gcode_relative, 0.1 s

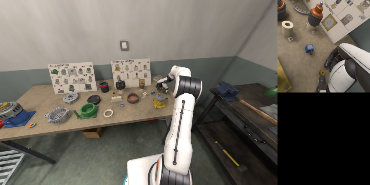R 717 -231 5, -17 -7 -98, 88 43 -18, 18, tips 24 39 155, 24 94 156, 9 62 105, -14 57 94, -30 55 84. Base. Camera 25 140 655, 74 -13 -66, -17 -98 0

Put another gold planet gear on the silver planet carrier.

G91 G1 X-0.1 Y0.1 Z-0.6 A0.0 B0.0 C0.0 S18.0
